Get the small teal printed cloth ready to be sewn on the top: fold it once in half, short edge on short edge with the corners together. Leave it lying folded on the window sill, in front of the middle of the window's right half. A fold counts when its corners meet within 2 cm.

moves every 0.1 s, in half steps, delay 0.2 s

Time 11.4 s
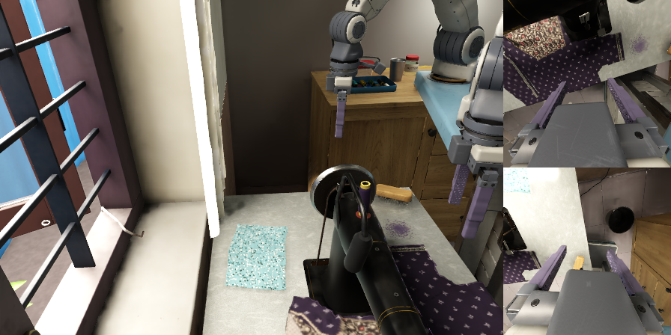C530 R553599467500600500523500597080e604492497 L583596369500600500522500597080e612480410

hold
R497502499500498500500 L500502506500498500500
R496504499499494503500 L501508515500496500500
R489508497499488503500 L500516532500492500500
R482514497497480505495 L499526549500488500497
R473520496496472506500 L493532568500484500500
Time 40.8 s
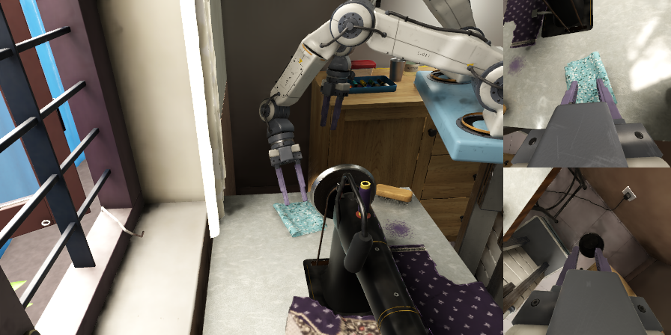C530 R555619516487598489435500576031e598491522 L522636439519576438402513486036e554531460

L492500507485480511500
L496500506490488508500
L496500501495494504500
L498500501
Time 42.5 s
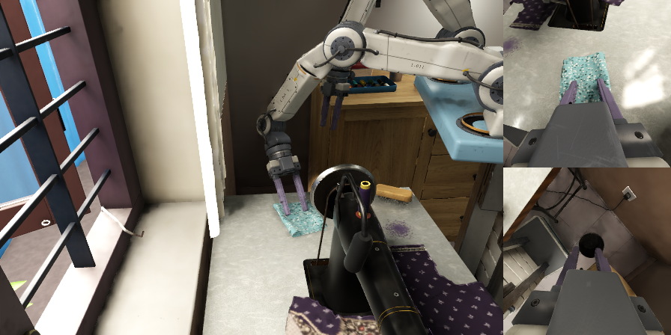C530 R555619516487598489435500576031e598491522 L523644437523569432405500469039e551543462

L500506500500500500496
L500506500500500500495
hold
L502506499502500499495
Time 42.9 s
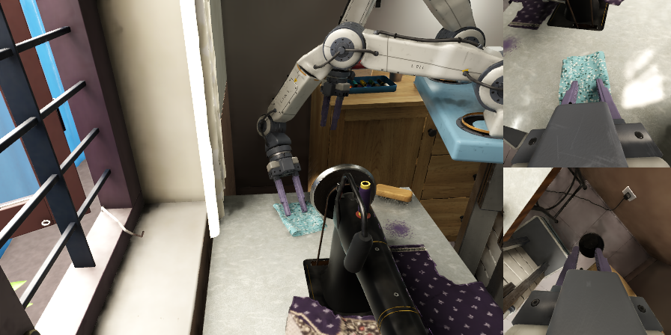C530 R555619516487598489435500576031e598491522 L522644437522569431405500469031e551544463

hold
L502506499503500501495
hold
L500506500502500499495
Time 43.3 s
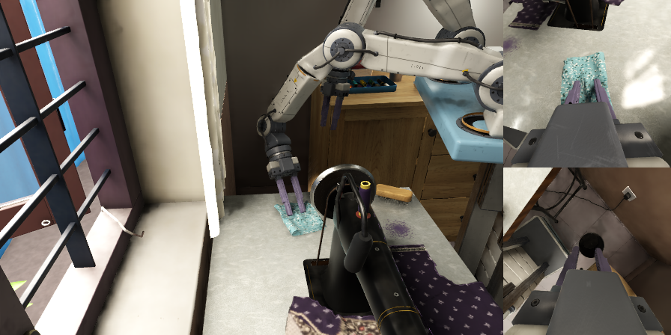C530 R555619516487598489435500576031e598492522 L523644437522569431405500469021e551544463

hold
L500506500500500500495
hold
L502506499501500502497
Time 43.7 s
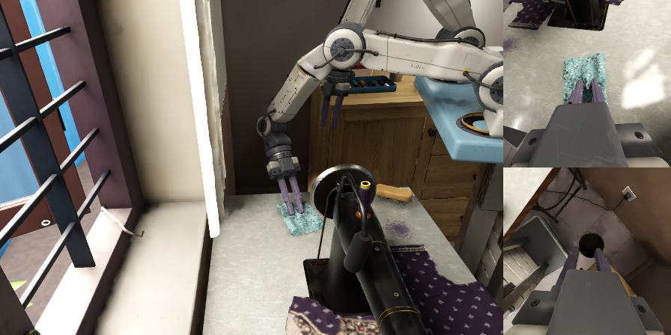C530 R555619516487598489435500576031e598492522 L522644437522569431405500469012e551544462

hold
L500506500502500499497
hold
L500506500502500499497
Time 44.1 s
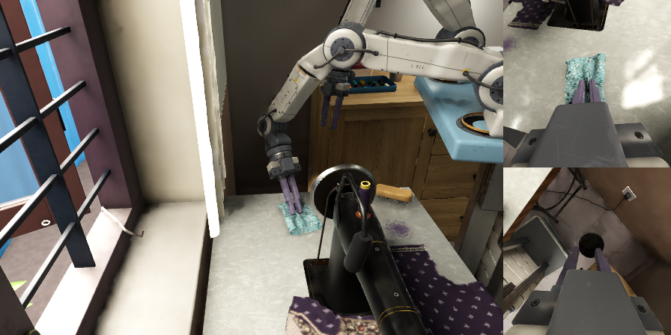C530 R555619516487598489435500576031e598492522 L523644437522569431405499469003e551544463

hold
hold
L500506500503500501504
hold
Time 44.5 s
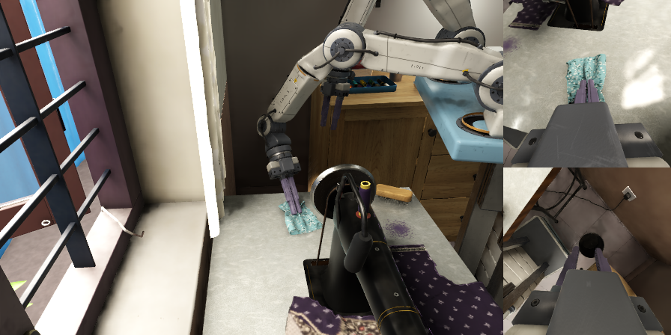C530 R555619516487598489435500576031e598492522 L523644437522569431405500469002e551544463

hold
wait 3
L500500500
L500492500
L500478500
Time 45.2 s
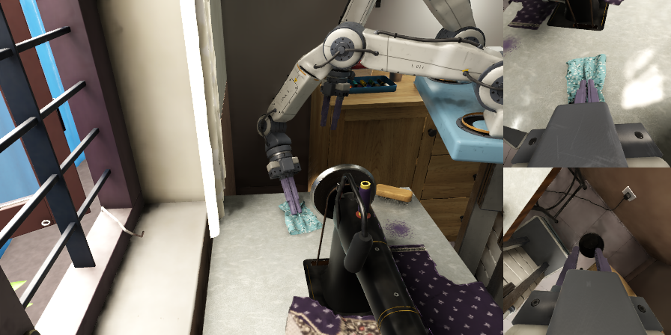C530 R555619516487598489435500576031e598492522 L523644437522569431405500469002e551543462

L502462499
L500452500
L500450500
L500460500
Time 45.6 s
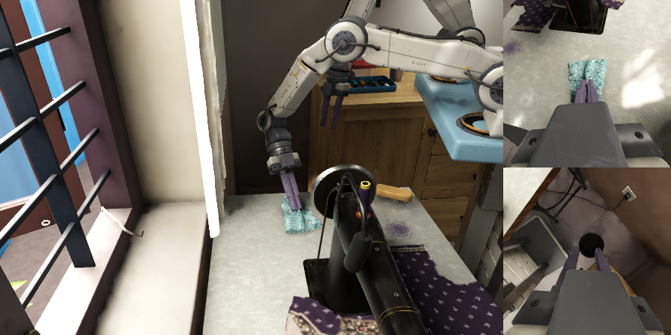C530 R555619516487598489435500576031e599492522 L523640437522570432405500469002e552540462

L500472500
L500486500
hold
hold
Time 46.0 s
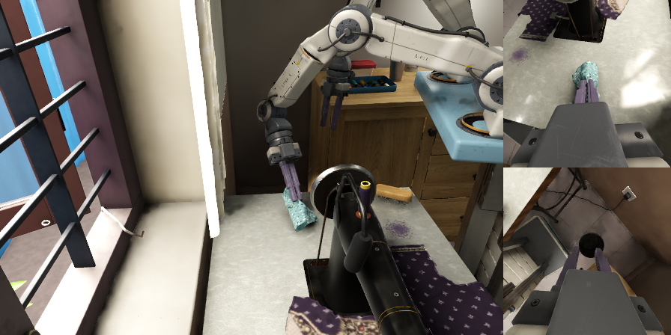C530 R555619516487598489435500576031e598491522 L523633437522570432405500469002e553534461

hold
hold
L499496496500504500500
L496490493502508499500
L491478486506516498500
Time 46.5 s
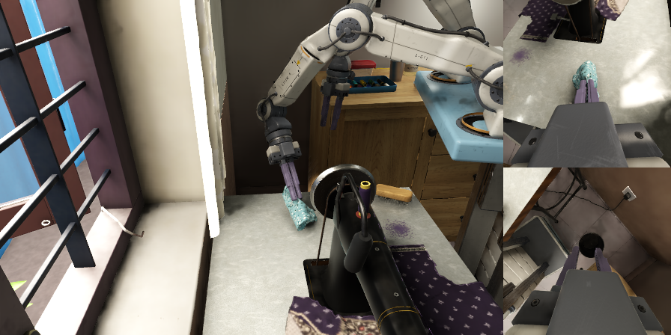C530 R555619516487598489435500576031e598491522 L523633437522570432405500469002e554533461

L487470481508522498500
L483462474510530497500
L479460469510534497500
L474460464511536494500
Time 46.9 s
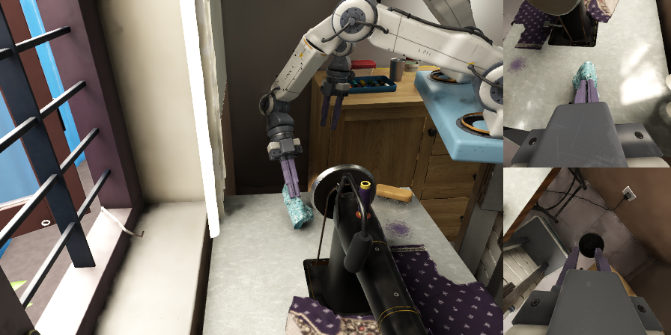C530 R555619516487598489435500576031e598491522 L521628434515572432402502480002e555528460

L466464461511538494500
L458470455511538496500
L452476450511538496500
L447480448511538496500
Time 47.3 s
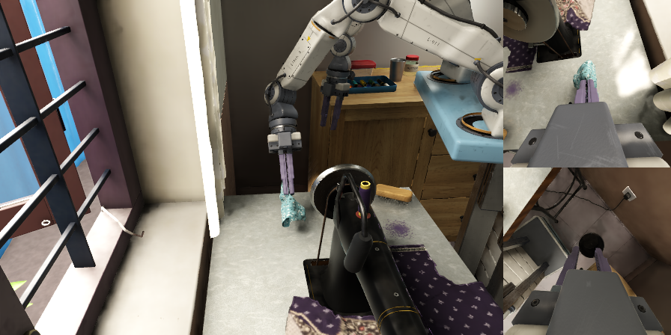C530 R555619516487598489435500576031e598492522 L516622428502576435400505503002e558518455

L445482447511538496500
L442482445511538496500
L442484445511538496500
L442484445512538498500
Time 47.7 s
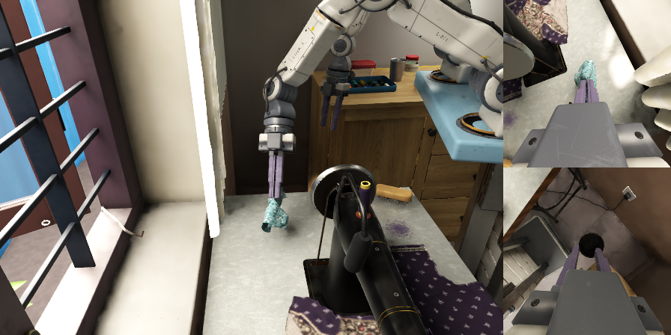C530 R555619516487598489435500576031e598492522 L506618418489581442404507527002e560512446

L442484445512538498500
L442482445512538498500
L442482445511538496500
L442482445511538496500
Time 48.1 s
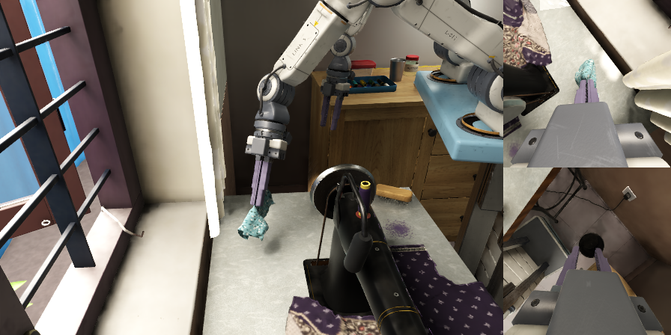C530 R555619516487598489435500576031e598491522 L495615408478585453413506549002e560509436

L442484445511538496500
L442486445510538497500
L443486447510538499500
L441490450507538502500
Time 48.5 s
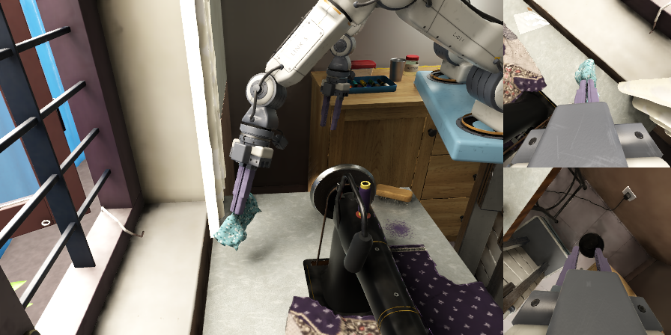C530 R555619516487598489435500576031e598491522 L485612398471589465427503568002e560509426

L441494450504540505500
L440498452499540509500
L440502452496538512500
L438504453494538515500
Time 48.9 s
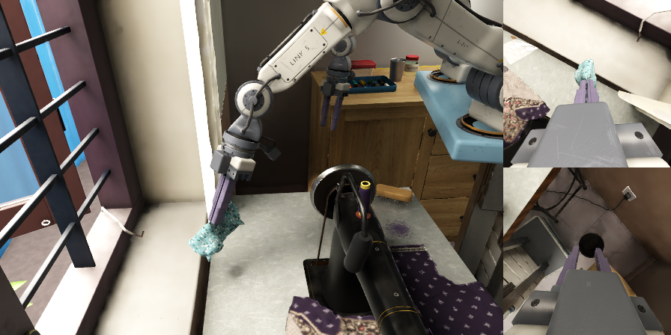C530 R555619516487598489435500576031e598491522 L474611389463590477445499584002e558513417

L438504453494538515500
L436504454494538515500
L440506457494538515500
L445506459494534515500
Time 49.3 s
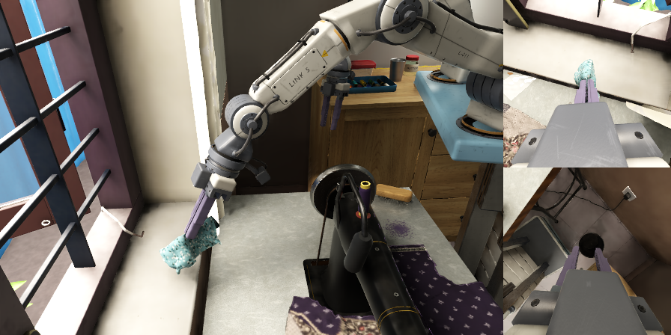C530 R555619516487598489435500576031e598491522 L463611380451586484466498594002e556520410

L453504465494530513500
L464502474495522510500
L477502482498516507500
hold
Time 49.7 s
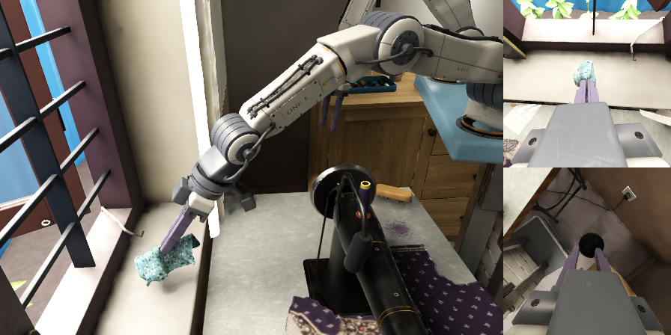C530 R555619516487598489435500576031e598491522 L453612373442581492486500599002e553531403

L495500497
hold
L500500500
hold
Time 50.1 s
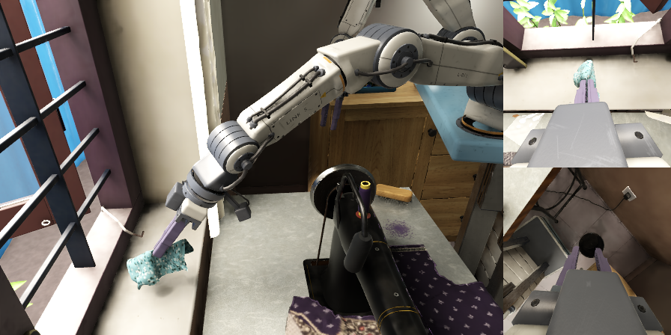C530 R555619516487598489435500576031e598491522 L451612371440580495491500600002e553535401

hold
L500504500
L502512499
L504522501
L509530501
L516536503499500498500
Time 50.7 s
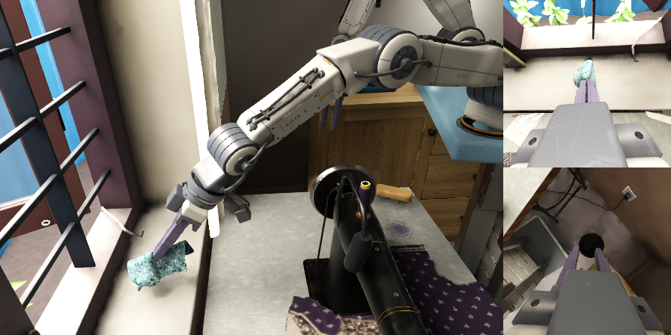C530 R555619516487598489435500576031e598492522 L451614371440580495491500600002e553536400

L524536503
L533536506501500496500
L540532506501500496500
L542532507500500494500
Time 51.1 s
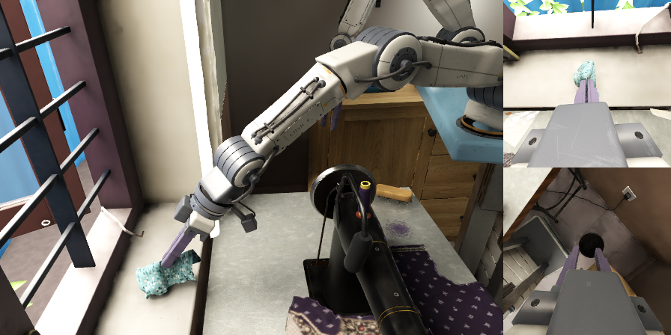C530 R555619516487598489435500576031e598492522 L454620372441580495491500600002e553536400

L542530505500500494500
L537528505500500494500
L535528503500500494500
L531526505500500494500
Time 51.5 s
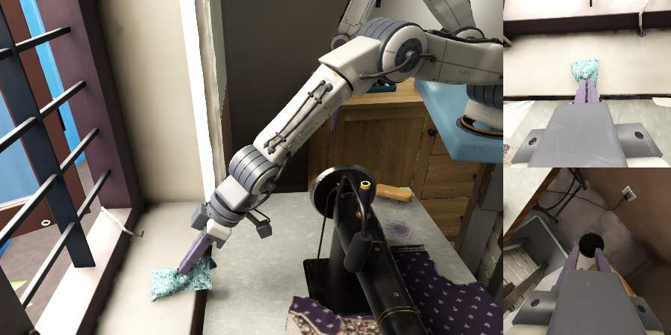C530 R555619516487598489435500576031e598492522 L462626373443582495491500600002e554533400

L527524504501500496500
L520516502501500496500
L513512500
hold
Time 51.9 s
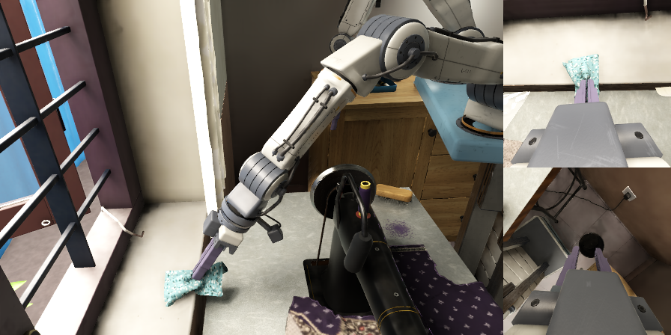C530 R555619516487598489435500576031e598492522 L467631374446584495491500600002e554532400

hold
L503500501
hold
hold
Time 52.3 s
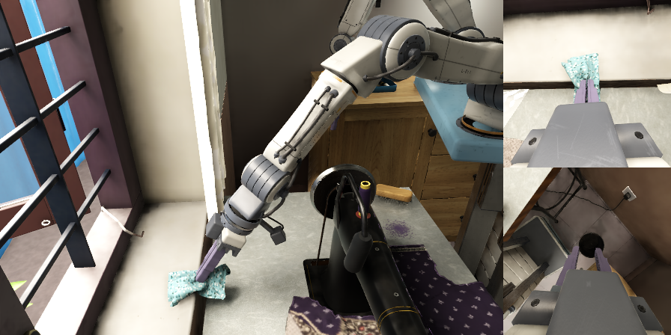C530 R555619516487598489435500576031e598491522 L468632373447585495491500600002e554532399

hold
L496496501
L492494501
L484490503
L478490505501500502500
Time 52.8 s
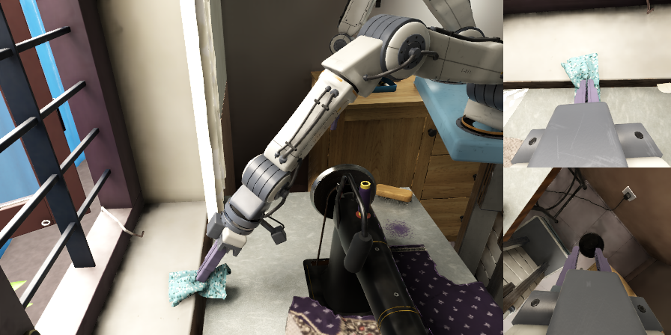C530 R555619516487598489435500576031e598492522 L468632374447585495491500600002e554532400

L468490506499500504500
L461496511500500506500
L456502512501500508500
L454506513499500509500
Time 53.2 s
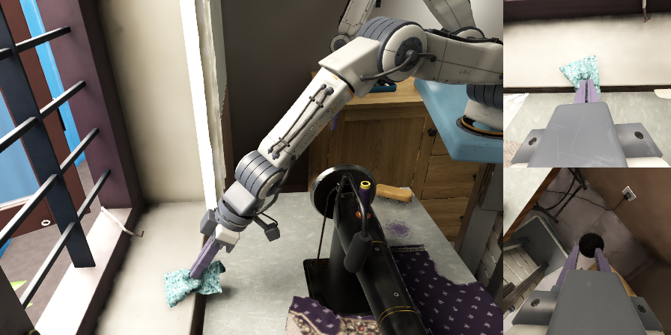C530 R555619516487598489435500576031e598491522 L465630374446584495491500600002e554533400

L456510514499500509500
L459510516499500509500
L465510516499500509500
L471510514499500509500
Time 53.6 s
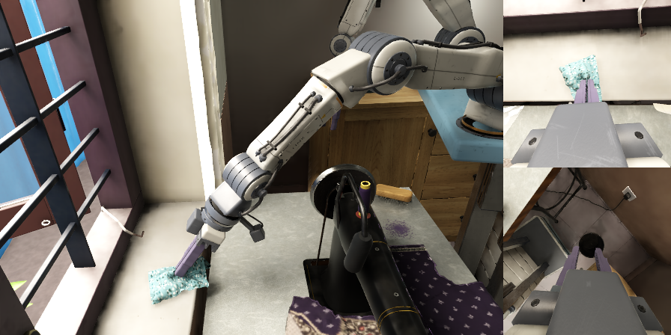C530 R555619516487598489435500576031e598491522 L457631377442581495491500600002e551539402

L476506510
L483504506500500506500
hold
hold
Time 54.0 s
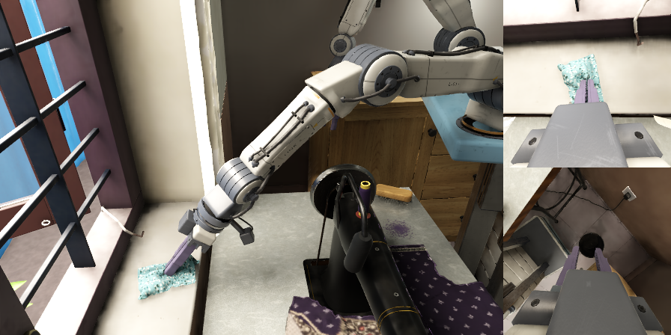C530 R555619516487598489435500576031e598491522 L451633379438578494491500600002e549544404

L500502500
hold
hold
L501502502
L501504502499500498512
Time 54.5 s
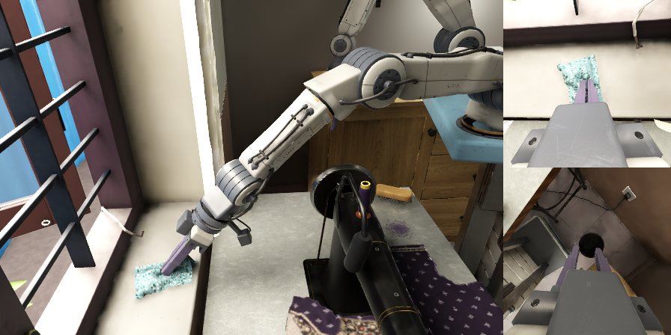C530 R555619516487598489435500576031e598491522 L450633379437577494491500600002e549545404

L501504504
L502502506500500500515
L502500508
L501500508500500500512
L500500506
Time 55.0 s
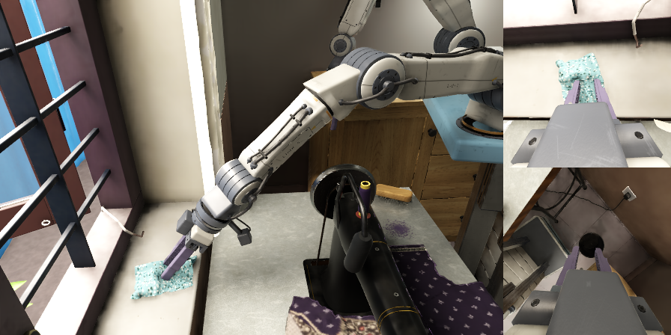C530 R555619516487598489435500576031e598492522 L450633380437578494491500600028e549545404

L502500506
hold
hold
hold
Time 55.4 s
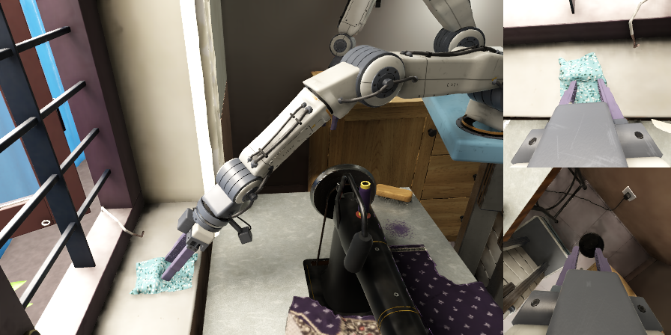C530 R555619516487598489435500576031e598492522 L450633381437578494491500600040e549545405

L502496499
L504492501501500497500
L508480499501500496500
L512470498501500491504
L525458498501500489500
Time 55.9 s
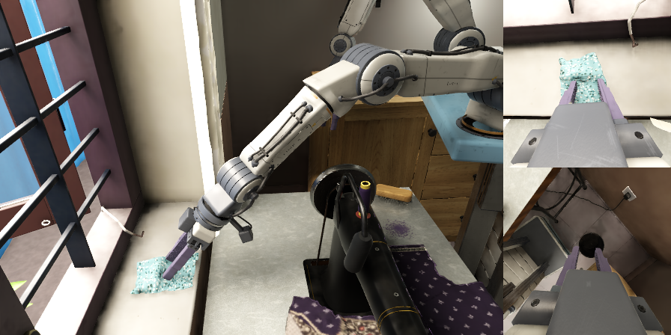C530 R555619516487598489435500576031e598492522 L451633382438578494491500600040e549544405

L535450497502500487508
L548442499501500483500
L554438499503500482508
L557442500501500483500
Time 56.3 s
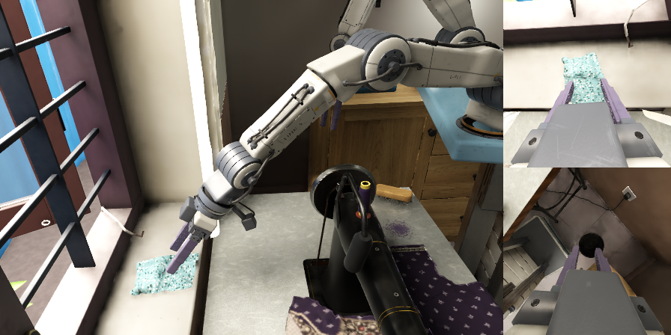C530 R555619516487598489435500576031e598492522 L454626381442582495491500600052e551536405

L552448500501500485500
L540462500500500487500
L527474500501500491500
L515486499
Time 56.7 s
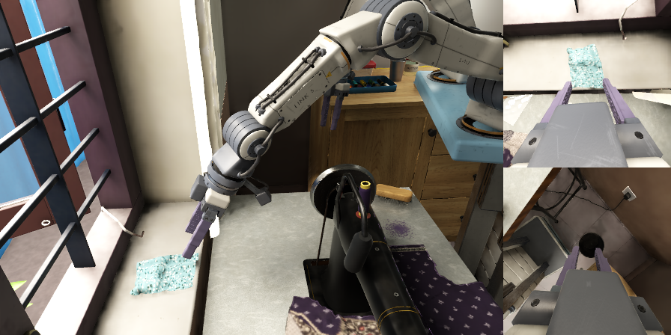C530 R555619516487599489435500576031e598492522 L464615381451587495491500600060e555524406

hold
hold
hold
L494504500
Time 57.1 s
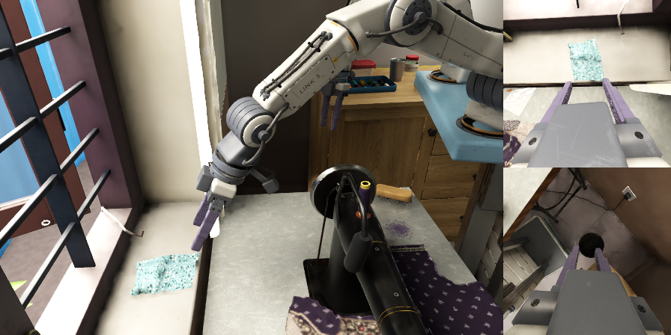C530 R555619516487599489435500576031e598492522 L468612381454589496491500600060e557520406

L487508498499500503495
L475516494499500504500
L465524490499498509495
L453532486500498513500
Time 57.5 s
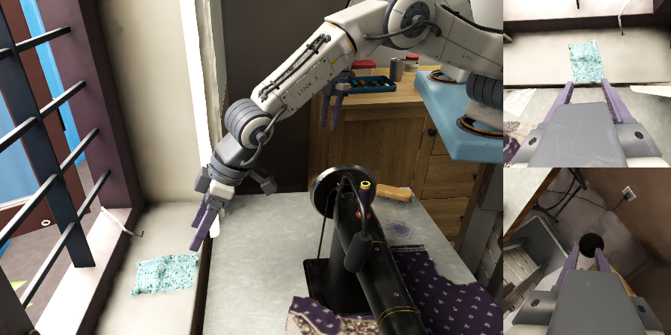C530 R555619516487598489435500576031e598491522 L466613381454589496491500600055e557521406

L444536485499498515495
L441538481499498515500
L441538481499496515495
L446536484499496515500
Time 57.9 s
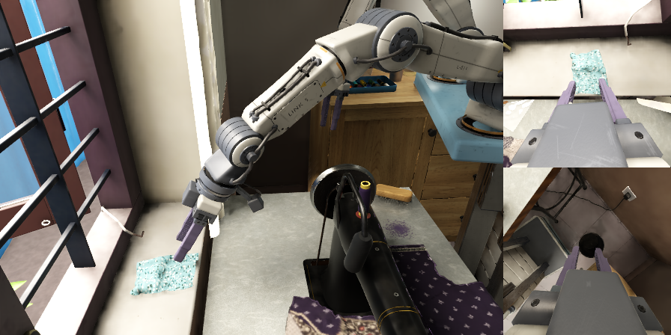C530 R555619516487598489435500576031e598491522 L458619378447585495490500599045e553530404

L453530486498498513495
L465522490499498509500
L475514494498500507495
hold
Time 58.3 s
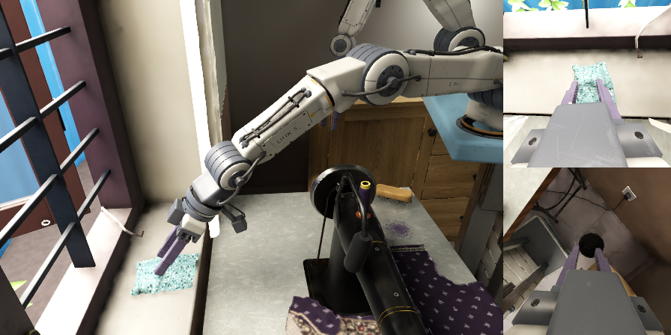C530 R555619516487598489435500576031e598491522 L448625375441580493488500599035e550544403

hold
hold
L500500500
hold
L500502500500500500497
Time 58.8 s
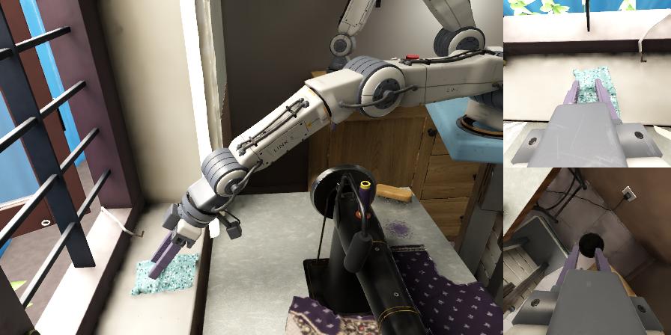C530 R555619516487598489435500576031e598491522 L446626375439579493488500599030e549549403

L496506501501500504497
L492510502501500508503
L489518504497500511500
L487526504498500513500
L489530504498500513500
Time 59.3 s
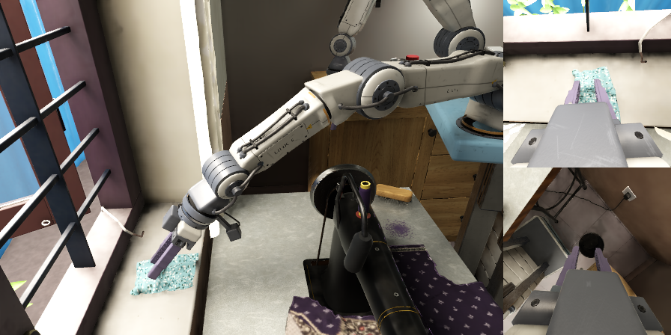C530 R555619516487598489435500576031e598492522 L445627375437578493488500599028e549550403

L494530502
L496520501
L498514501
L500508500501500502500
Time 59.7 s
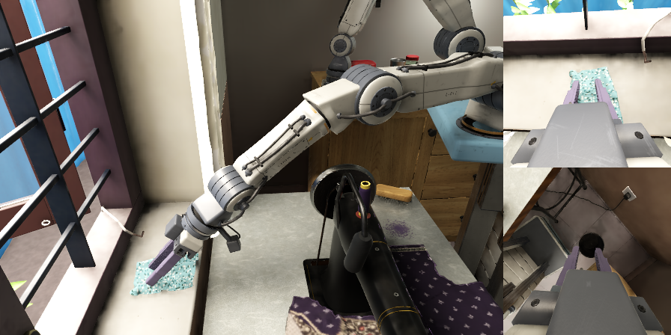C530 R555619516487598489435500576031e598492522 L443632376432573492488500599030e549553403

hold
hold
L503508501499500498495
hold
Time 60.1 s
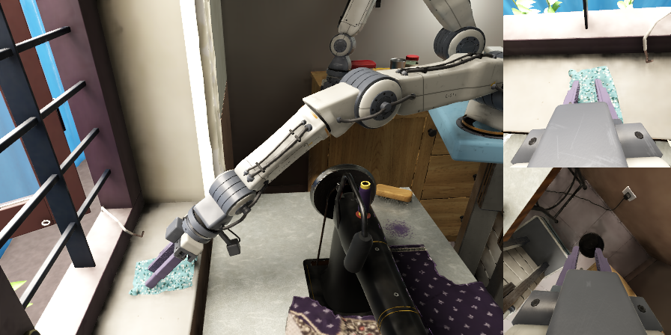C530 R555619516487598489435500576031e598491522 L443633376430571492488500599030e549554403

L503508501499500498495
hold
L503508501499500498495
hold
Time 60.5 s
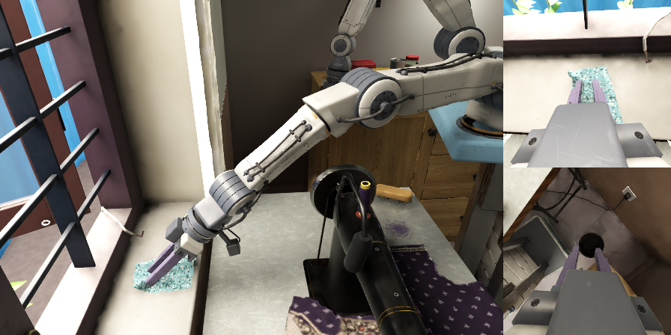C530 R555619516487598489435500576031e598492522 L443633376430571492488500599020e548554403

L504508501499500498495
hold
L504508499501500497497
hold
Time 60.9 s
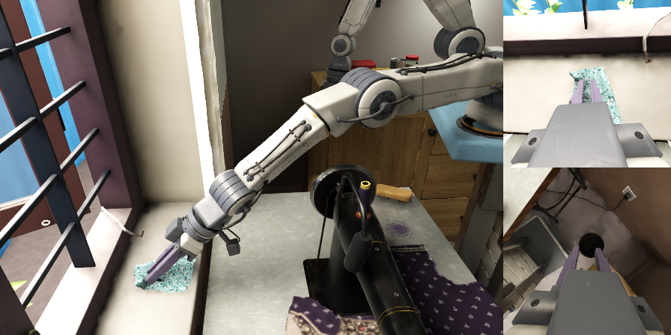C530 R555619516487598489435500576031e598492522 L443633376430571491488500599011e548554403

L503508501501500497497
hold
hold
L503504501
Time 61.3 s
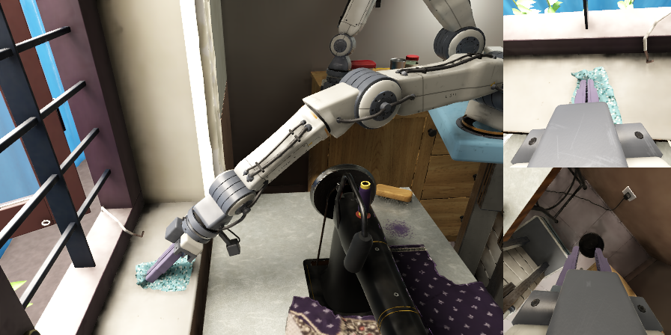C530 R555619516487598489435500576031e598492522 L443633375431572492488500599002e548554403

L502500499
L501492497
L498482494500500500500
L493472492499500503500
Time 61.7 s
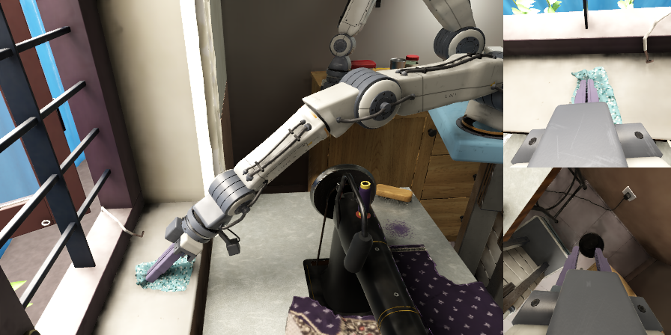C530 R555619516487598489435500576031e598492522 L443633375431572492488500599002e548554403

L490470489
L489472487499500504500
L491478484
L494484487499500504500
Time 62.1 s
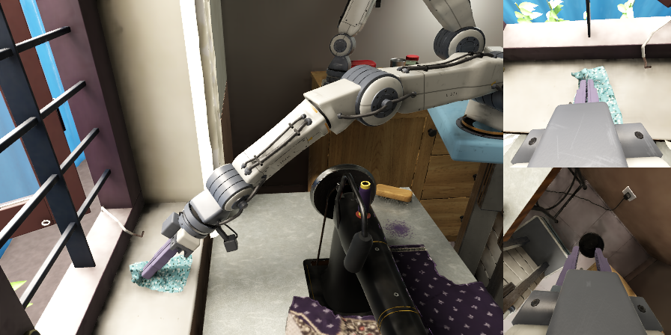C530 R555619516487598489435500576031e598491522 L441628374430571491488500599002e549553402

L494490489
hold
hold
L500498500
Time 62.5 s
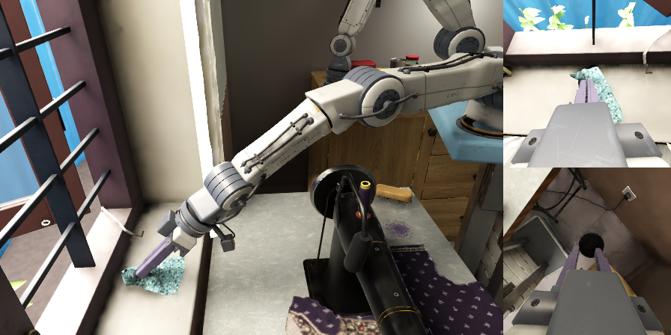C530 R555619516487598489435500576031e598491522 L440625372429569491488500599002e549553401

hold
hold
hold
L501504502
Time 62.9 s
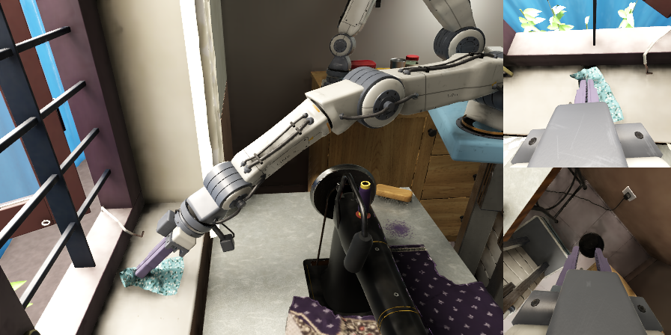C530 R555619516487598489435500576031e598491522 L440625372429569491488500599002e549553401

L501508502501500497500
L500516506
L501520508501500496500
L504522511
L506524513501500496500
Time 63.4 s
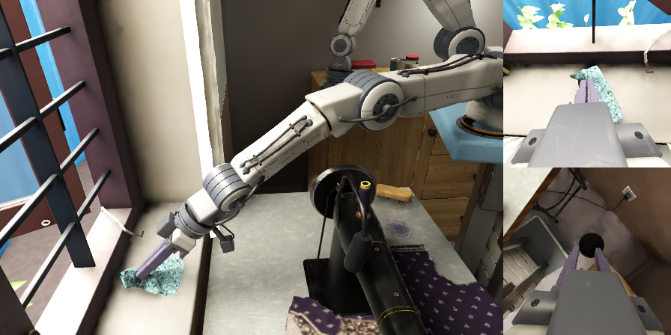C530 R555619516487598489435500576031e598491522 L440627372430570492488500599002e549555401

L508524512
L506520511
L505512509
L504508507
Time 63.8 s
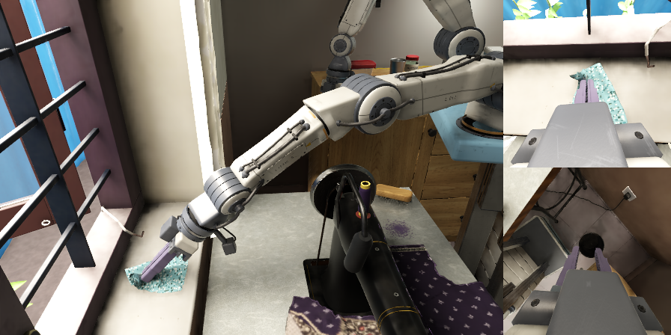C530 R555619516487598489435500576031e598491522 L441631374431572492488500599002e549557402

hold
hold
hold
L500502500
